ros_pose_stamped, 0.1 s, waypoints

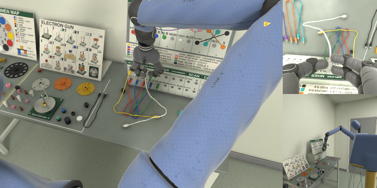R 753 -117 1116, 16 0 -99, -2 100 0, 4, tips 0 -15 159, 15 10 160, -15 14 161. Base. Camera 24 -310 1843, 63 19 -75, 29 -96 0
pose: {position: {x: 0.7534, y: -0.1173, z: 1.1165}, orientation: {x: -0.011, y: 0.997, z: 0.000, w: 0.082}}
gripper: {position: 0.0045}
thumb: {thumb_x: 0.0000, thumb_y: -0.0149, thumb_z: 0.1589}
index: {index_x: 0.0152, index_y: 0.0104, index_z: 0.1598}
middle: {middle_x: -0.0152, middle_y: 0.0137, middle_z: 0.1610}
base: {forward: 0.0000, left: 0.0000, turn_left: 0.000}

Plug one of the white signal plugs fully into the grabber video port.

pose: {position: {x: 0.7629, y: -0.1324, z: 1.0960}, orientation: {x: -0.007, y: 0.996, z: 0.001, w: 0.087}}
gripper: {position: 0.0000}
thumb: {thumb_x: 0.0000, thumb_y: -0.0093, thumb_z: 0.1559}
index: {index_x: 0.0152, index_y: 0.0072, index_z: 0.1587}
middle: {middle_x: -0.0152, middle_y: 0.0083, middle_z: 0.1585}
